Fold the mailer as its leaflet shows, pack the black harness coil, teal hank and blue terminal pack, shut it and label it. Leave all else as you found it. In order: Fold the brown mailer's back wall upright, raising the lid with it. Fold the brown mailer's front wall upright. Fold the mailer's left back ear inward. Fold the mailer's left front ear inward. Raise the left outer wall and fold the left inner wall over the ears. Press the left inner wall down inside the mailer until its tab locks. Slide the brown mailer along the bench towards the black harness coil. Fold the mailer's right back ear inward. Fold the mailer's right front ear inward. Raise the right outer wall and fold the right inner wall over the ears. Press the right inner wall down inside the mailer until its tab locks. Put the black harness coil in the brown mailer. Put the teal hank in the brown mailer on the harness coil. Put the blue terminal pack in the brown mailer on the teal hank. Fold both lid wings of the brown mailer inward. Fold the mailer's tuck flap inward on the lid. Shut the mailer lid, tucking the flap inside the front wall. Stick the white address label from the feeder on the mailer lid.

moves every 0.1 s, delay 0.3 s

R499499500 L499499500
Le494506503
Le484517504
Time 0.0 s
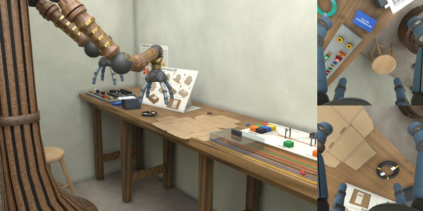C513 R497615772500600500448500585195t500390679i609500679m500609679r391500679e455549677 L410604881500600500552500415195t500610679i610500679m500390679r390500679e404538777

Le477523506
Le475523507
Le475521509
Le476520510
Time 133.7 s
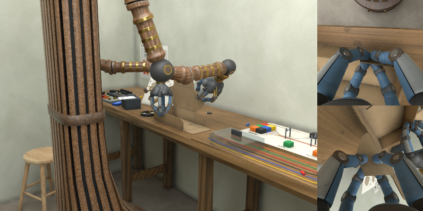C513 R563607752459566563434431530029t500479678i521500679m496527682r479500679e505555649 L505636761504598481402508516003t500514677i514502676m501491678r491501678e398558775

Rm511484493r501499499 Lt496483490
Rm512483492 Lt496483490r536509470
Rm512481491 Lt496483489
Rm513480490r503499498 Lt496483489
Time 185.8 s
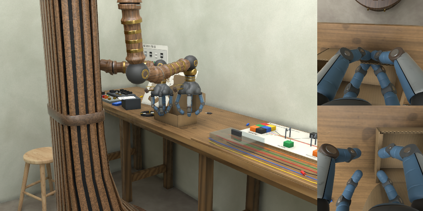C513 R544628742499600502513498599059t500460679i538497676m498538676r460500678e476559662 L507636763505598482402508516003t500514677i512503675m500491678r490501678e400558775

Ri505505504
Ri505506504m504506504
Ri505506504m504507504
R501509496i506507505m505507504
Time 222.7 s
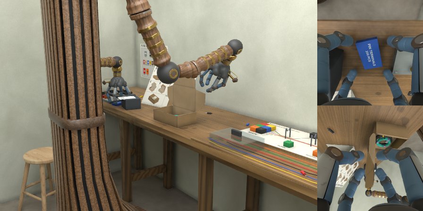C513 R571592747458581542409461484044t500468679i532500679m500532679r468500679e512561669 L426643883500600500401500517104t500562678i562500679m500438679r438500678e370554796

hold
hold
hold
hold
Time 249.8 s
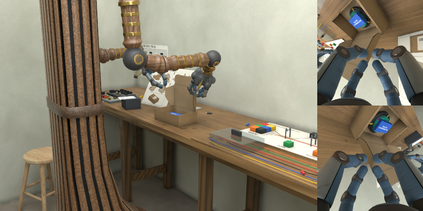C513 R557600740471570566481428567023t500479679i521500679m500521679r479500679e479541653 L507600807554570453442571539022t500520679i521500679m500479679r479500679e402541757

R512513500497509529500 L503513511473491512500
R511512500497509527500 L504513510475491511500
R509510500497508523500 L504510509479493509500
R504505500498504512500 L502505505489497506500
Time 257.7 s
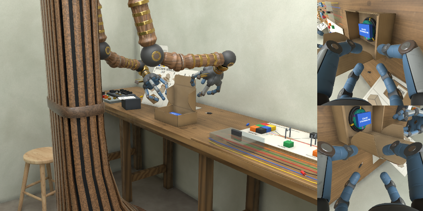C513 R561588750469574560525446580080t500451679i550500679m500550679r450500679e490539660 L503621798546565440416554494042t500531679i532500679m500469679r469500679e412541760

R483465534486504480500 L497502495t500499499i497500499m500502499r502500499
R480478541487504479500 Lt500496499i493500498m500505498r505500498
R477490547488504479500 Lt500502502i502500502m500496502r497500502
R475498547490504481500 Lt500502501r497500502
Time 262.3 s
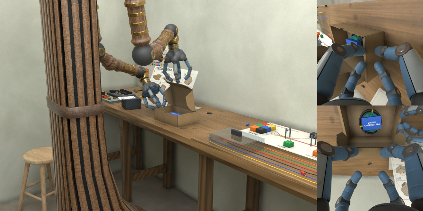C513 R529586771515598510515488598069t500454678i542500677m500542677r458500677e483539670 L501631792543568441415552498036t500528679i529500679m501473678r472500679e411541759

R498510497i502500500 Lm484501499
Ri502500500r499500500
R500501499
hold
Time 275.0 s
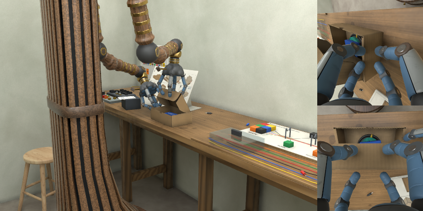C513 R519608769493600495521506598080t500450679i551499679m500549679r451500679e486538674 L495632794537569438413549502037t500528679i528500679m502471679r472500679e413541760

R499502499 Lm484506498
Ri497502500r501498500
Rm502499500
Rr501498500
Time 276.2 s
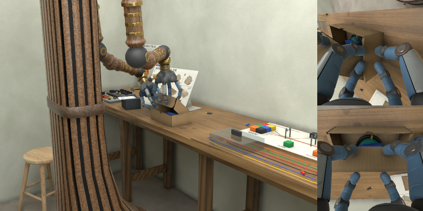C513 R513617765516598511520486597081t500450679i550500679m500550679r450500679e472541658 L495631794537569438413549502037t500528679i528500679m501471679r472500679e413541760

Rr502497499 L499508498
hold
R499505498501501498500 Lm482507497
R496511496504501494500t500502500
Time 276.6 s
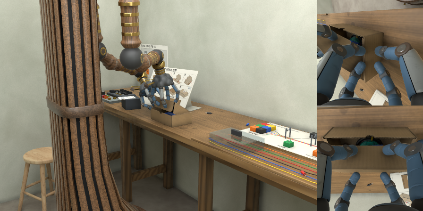C513 R512618764519597513519483597081t500450679i550500679m500550679r450500679e471542655 L495631794537569438413549502037t500528679i528500679m501471679r472500679e413541760

R494513496504500494500
R495512496501500498500i495503498
R497506498497500504500m502498499 Lm482507497
R499499499494500510500r502498500
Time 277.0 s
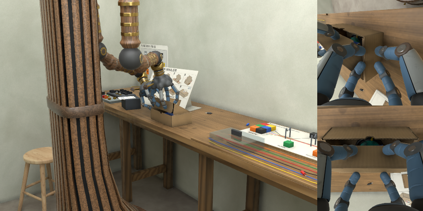C513 R511621764525596516519479596081t500450679i550500679m500550679r450500678e468542652 L495631794537569438413549502037t500528679i528500679m501471679r472500679e413541760

R500496500492500513500
R500497499491500513500 Lm481507497
R500499499491500513500m503497500r504497500
R499500499491500514500i498501500
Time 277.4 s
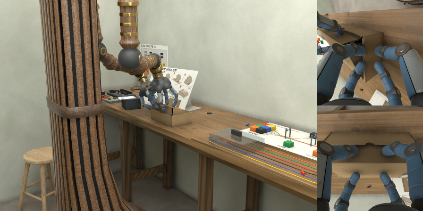C513 R510622763515598510520487597080t500450679i549500678m499550679r449501679e471541657 L495631794537569438413549502037t500528679i528500679m501471679r472500679e413541760

R499501499493500511500t500499500
Ri500500501
R499500499i502499501m499501500
Ri503498501m498502500
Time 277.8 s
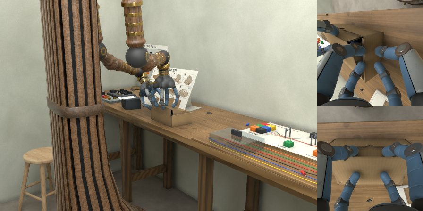C513 R509622763499600499521501598077t500451679i547502678m502548679r451499679e479540666 L495631794537569438413549502037t500528679i528500679m501471679r472500679e413541760

Rr501500500
Lm480507496
R501500500r500501500
R501500501r499501500
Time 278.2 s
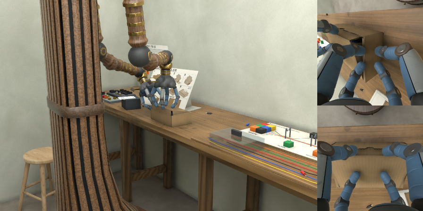C513 R509622762496600497521503598079t500450679i549500679m501549679r452498679e479540666 L495631794537569438413549502038t500528679i528500679m500471679r472500679e413541760

Rr499502500
Rr498501500
Lm480507497
hold
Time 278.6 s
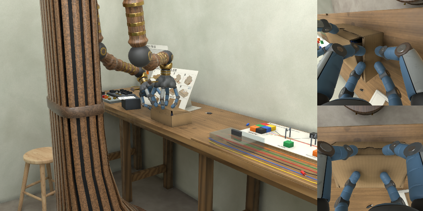C513 R509622763496600498521503598080t500450679i549500679m500549679r452500679e479540666 L495631794537569438413549502037t500528679i528500679m500472678r472500679e413541760

R499501498499500501500
R495503496497500504500
R493506495496500506500
R494509495497500505500 Lm480508497
R497508497
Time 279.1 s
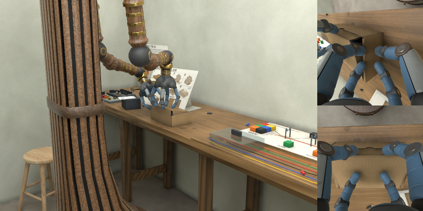C513 R508622762493600496521506598080t500450679i549500679m500550679r450500679e480540667 L495631794537569438413549502037t500528679i528500679m500471678r472500679e413541760

R499508498
R499508499500500501500 L499505498
R500506499 L498499500
R500503499 L496492503m483506498
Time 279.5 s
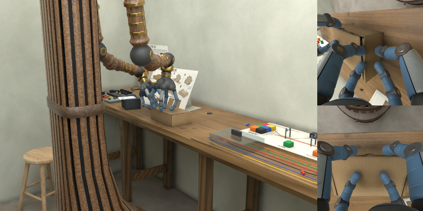C513 R506626761489599493520509597080t500450679i549500679m500550679r450500679e481539669 L495631794537569438413549502037t500528679i528500679m500472679r472500679e413541760

R499501499m499501501 L492484510m500501500
R499495499m498502501 L488479515m511495502
R499483498r499501501 L487480516m512495502
R500472498 L489483514m511496501
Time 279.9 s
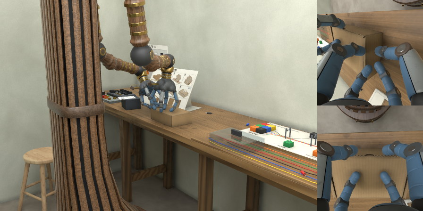C513 R507627761489599493520509597078t500450679i549500679m501548678r451499678e481540669 L493628796536570438412547503031t500528679i528500679m484477677r472500679e412541760

R500469499 L494490507
R500472499m501500500 L498497501
R500484499
hold
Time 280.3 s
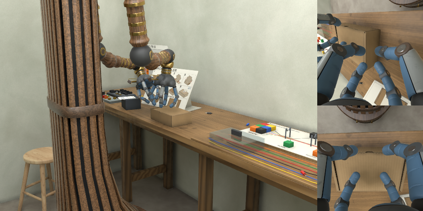C513 R506615761489599493520509598080t500450679i549500679m499550679r450500679e480540667 L489621803535571439412547502037t500528679i528500679m499472679r472500679e412541760

R499500498
hold
B499501502
B493503510
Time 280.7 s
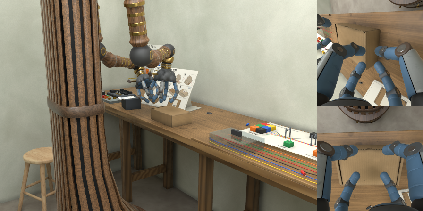C513 R506613761488599493520509597080t500450679i549500679m500550679r450500679e480540667 L489621803535570438411546503037t500528679i528500679m500472679r472500679e412541760

B483505525
B471507541
L495498498500500499500 B462509554
R495498498 B456510562
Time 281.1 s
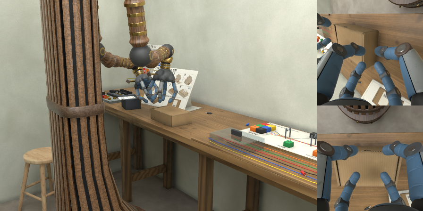C513 R501613764488599492517510598080t500450679i549500679m500550679r450500679e478540669 L482621804537571440411546499037t500528679i528500679m500472679r472500679e406541759

B454511566
B455511565
B459509560
B466507550
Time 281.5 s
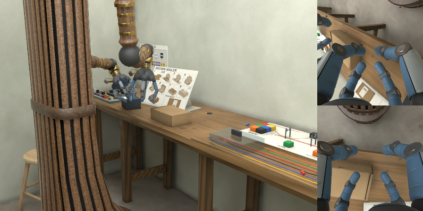C513 R462612770491599490496509599080t500450679i549500679m500550679r450500679e463540672 L435621806549570449414547481037t500528679i528500679m500472679r472500679e375541748

B475506537
B486504521
hold
hold
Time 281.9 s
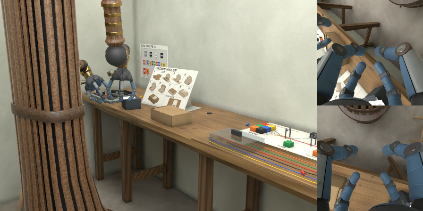C513 R438612770492599489482509598080t500450679i549500679m500550679r450500679e450540674 L406621802556570456417547469037t500528679i528500679m500472679r472500679e352541735

hold
hold
hold
hold
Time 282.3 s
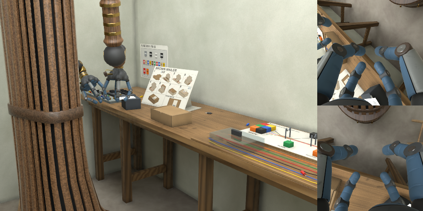C513 R438613771492599489482510598080t500450679i549500679m500550679r450500679e449540674 L407621803556570456417546469037t500528679i528500679m500472679r472500679e351541734

hold
hold
hold
hold
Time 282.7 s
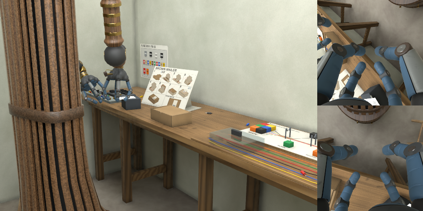C513 R437612770492599489482509598080t500450679i549500679m500550679r450500679e449540674 L405621802556570456417547469037t500528679i528500679m500472679r472500679e350541734

R524499499499503501500t500505500i495500500m500495500r505500500 L509491519511505502500t500504500i504500500m500496500r496500500
R548497498498505502500t500510500i489500500m500489500r511500500 L518483538522511504500
R557497498497506503500t500502499i496500499m500496499r504500499 L522480545526513506500
R557498498497507503500t500509497i485500495m500486495r515500495 L523481545526513506500r498500500
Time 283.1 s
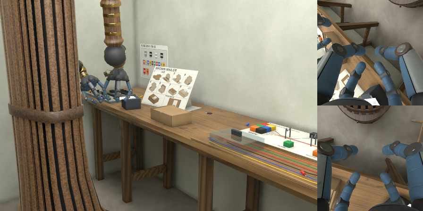C513 R444612770491599488484510598075t500453679i547500679m500547679r453500679e450540674 L408619809553576462415549479041t500530679i530500679m500470679r470500679e352541735

R557497499497507503500t500504500i496500500m500497500r504500500 L522481545527512505500
R556497499497506502500t500502501 L521481545527512505500
R555497498497506502500t500501501i502500502m500501502r498500502 L520481544527512506500
R555497498497506502500t500505498i491500497m500491497r509500497 L520481543526512505500
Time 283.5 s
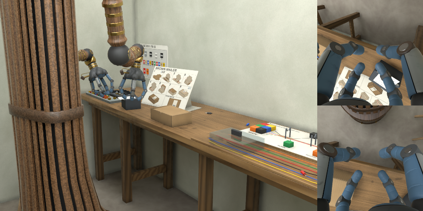C513 R467612770485598485493514599056t500461677i536500677m500537676r464500677e455539678 L417612827543589482411545511045t500532679i532500679m500468679r468500679e359540739

R556497499497506502500t500501500i499500500m500499500r501500500 L515486533520509504500
R556497499497506502500t500502500i495500499m500496499r505500499 L510491521514506503500
R555497499497506502500t500507498i490500496m500491497r510500496 L506495510508503501500
R555497498498506502500t500499501i504500501m500503501r497500501 L501497502
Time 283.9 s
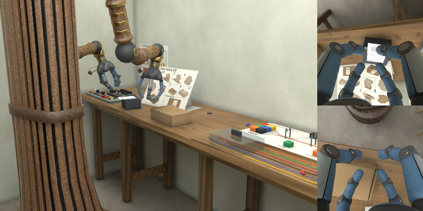C513 R495611769478596482502519598052t500463678i534500678m500535677r466500677e464536686 L425605847535593509413529541045t500532679i532500679m500468679r468500679e364539742

R555497498498507502500
R555497499497507501500
R555497499497506501500
R551497499498505501500
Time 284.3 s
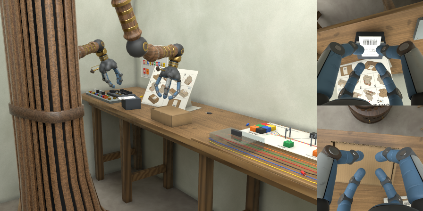C513 R516610768472594481510523597052t500464678i534500678m500535677r466500678e478529695 L426604849535593513414526544045t500532679i532500679m500468679r468500679e364539742

R531497499499503501500
R509498498
hold
R497498499
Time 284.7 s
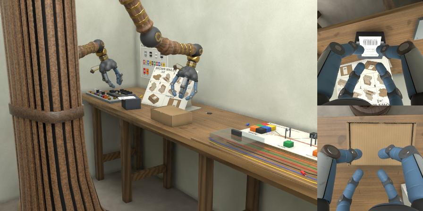C513 R537609768467592480517527595056t500462679i538500679m500538678r463500679e493518705 L427604849535593513414526543045t500532679i532500679m500468679r468500679e364539742

R498499500500500499500
hold
L500500500
R499499499
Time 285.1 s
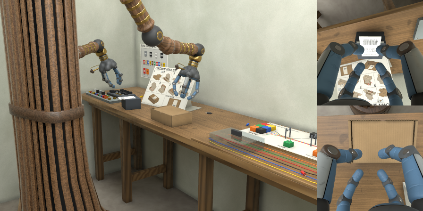C513 R537609768468593480517527595056t500462679i538500679m500538678r463500679e493518705 L426604849535593513414527543045t500532679i532500679m500468679r468500679e363540742

hold
L499499499
hold
hold
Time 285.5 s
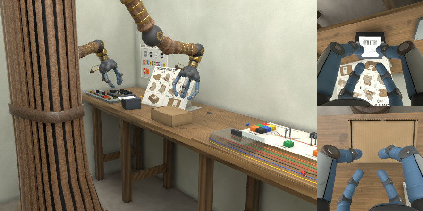C513 R537609768468593480517527595056t500462679i538500679m500538678r463500679e492518704 L426604849535593513414526543045t500532679i532500679m500468679r468500679e364539742

L494515497504500490500
L489530494508500480500
L484535492509500477500
L485534493509500476500
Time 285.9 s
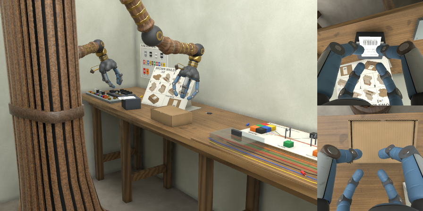C513 R537609768468593480517527595056t500462679i538500679m500538678r463500679e492518705 L426607849540590515416530544045t500532679i532500679m500468679r468500679e361540740

L489533496509499478500
L496529499508499482500
L504523502506499487500
L512516504504499492500
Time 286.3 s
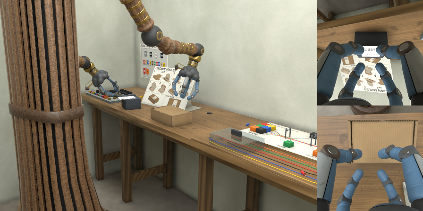C513 R536609767468593480517526595056t500462679i538500679m500538678r463500679e493518704 L422621847568569524430551549045t500532679i532500679m500468679r468500679e350541733

L515508505
L515503505501500499500
L515500504
L514499504
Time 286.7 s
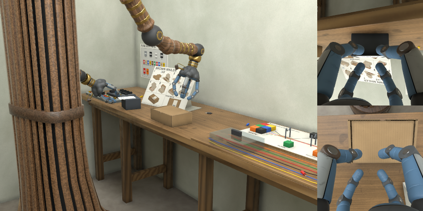C513 R537609768468593480517527595056t500462679i538500679m500538678r463500679e493518705 L426629849577558528437558552045t500532679i532500679m500468679r468500679e354541737

L509499503
hold
L500499499
hold
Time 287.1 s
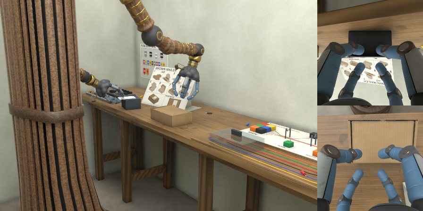C513 R537609768468593480517527595056t500462679i538500679m500538678r463500679e492518705 L432629851577557529437558552045t500532679i532500679m500468679r468500679e358540740

hold
hold
L499498499
L499498498
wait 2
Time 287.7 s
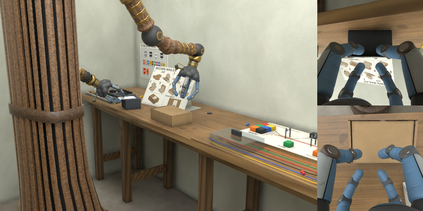C513 R537609768468593480517527595056t500462679i538500679m500538678r463500679e493518705 L432629851577557529437558552045t500532679i532500679m500468679r468500679e358540740

hold
Lt500494500i494500500m500505500r505500500
hold
Lt500494500i494500500m500506500r505500500
Lt500494500i494500500m500506500r505500500
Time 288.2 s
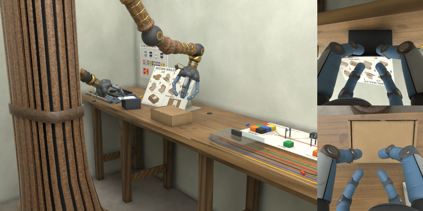C513 R537609768468593480517527595056t500462679i538500679m500538678r463500679e493518705 L432629851577557529437558552043t500531679i531500679m500469679r469500679e357540740

Lt500494500i494500500m500506500r505500500
Lt500494500i494500500m500506500r506500500
Lt500494499i493500499m500506499r506500499
Lt500494499i493500499m500506499r506500499
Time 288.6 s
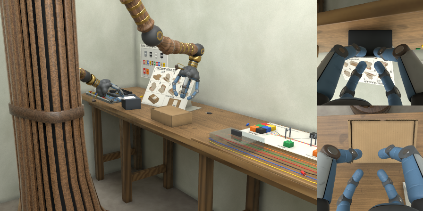C513 R537609768468593480517527595056t500462679i538500679m500538678r463500679e493518705 L432629851577557529437558552027t500522679i523500680m500476679r475500679e357540740

Lt500495500i494500500m500506500r505500500
Lt500496500i495500500m500505500r504500500
Lt500496500i494500500m500505500r505500500
Lt500495500i494500500m500501500r505500500
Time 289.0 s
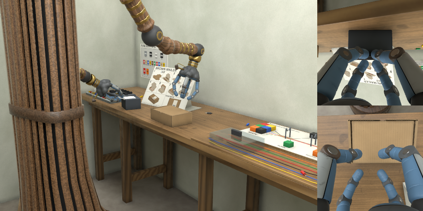C513 R537609768468593480517527595056t500462679i538500679m500538678r463500679e493518705 L432629851577557529437558552013t500515679i516500679m500483679r482500679e357540740

Lt500500499i494500499r505500500
Lt500495497i492500495m501508496r506500496
Lt500487492i481500487m501521488r518501488
Lt500479487i470500478m501531479r529501479
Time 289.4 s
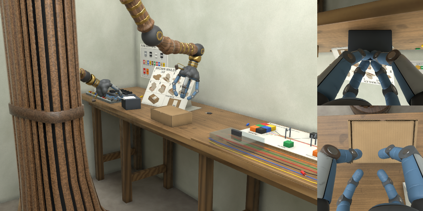C513 R537609768468593480517527595056t500462679i538500679m500538678r463500679e493518705 L432628851577557529437558553009t500513679i511500680m499485680r485499680e357540740

Lt500477485i468500476m501533476r530502478
hold
hold
L493500496t500480486i469502477
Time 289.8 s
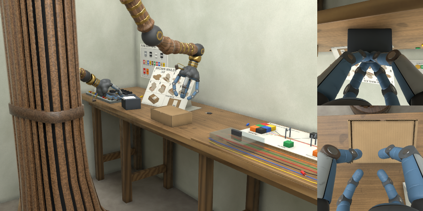C513 R537609768468593480517527595056t500462679i538500679m500538678r463500679e493518705 L433628851577557529438558553002t500510678i509499678m498488678r488498677e357540740

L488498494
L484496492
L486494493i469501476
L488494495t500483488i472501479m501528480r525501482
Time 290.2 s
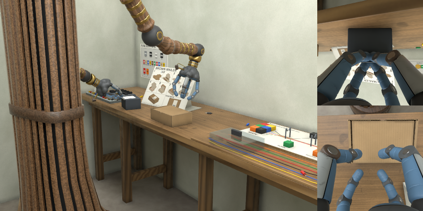C513 R537609768468593480517527595056t500462679i538500679m500538678r463500679e493518705 L431627850577557529438558553001t500509677i509499678m498489678r489499677e356541738

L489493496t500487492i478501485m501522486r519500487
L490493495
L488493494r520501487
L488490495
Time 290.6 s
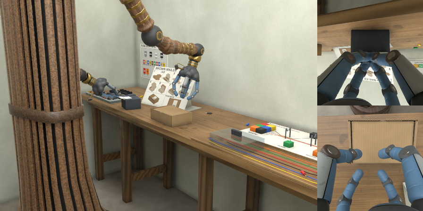C513 R537609768468593480517527595056t500462679i538500679m500538678r463500679e493518705 L425625848577557529437558553001t500509677i509499678m498489678r489499677e352541735

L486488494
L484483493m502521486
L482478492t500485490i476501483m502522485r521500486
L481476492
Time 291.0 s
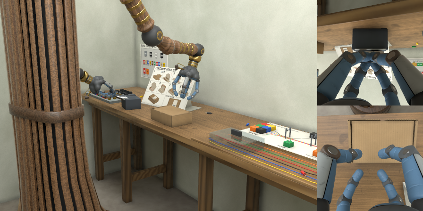C513 R537609768468593480517527595056t500462679i538500679m500538678r463500679e493518705 L419620846577558529437558552001t500510678i509499678m498490678r489500677e347542730

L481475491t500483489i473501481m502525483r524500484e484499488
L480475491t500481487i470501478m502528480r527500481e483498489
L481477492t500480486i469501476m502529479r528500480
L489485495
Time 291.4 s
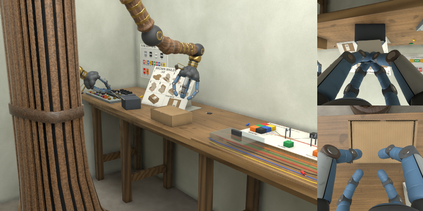C513 R537609768468593480517527595056t500462679i538500679m500538678r463500679e493518705 L411611843576558529437557552001t500510678i509499678m499490678r489500677e340541724

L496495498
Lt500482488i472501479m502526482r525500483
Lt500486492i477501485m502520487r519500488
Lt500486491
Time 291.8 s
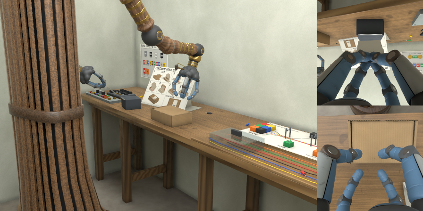C513 R537609768468593480517527595056t500462679i538500679m500538678r463500679e493518705 L406604841577558529437558552000t500510678i509499678m499490677r489500677e335541720

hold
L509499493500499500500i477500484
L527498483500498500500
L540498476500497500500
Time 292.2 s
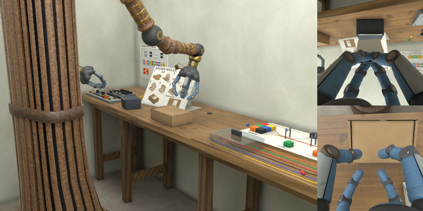C513 R537609768468593480517527595056t500462679i538500679m500538678r463500679e493518705 L406605841577557529437558552001t500510678i509499678m499490678r489500677e335541720

L543498473500496500500
L543497473500497500500
L542498474500497499500t500484489i474500481m502523484r522500484
L541498474500497499500t500486491i477500484m502520487r519500487
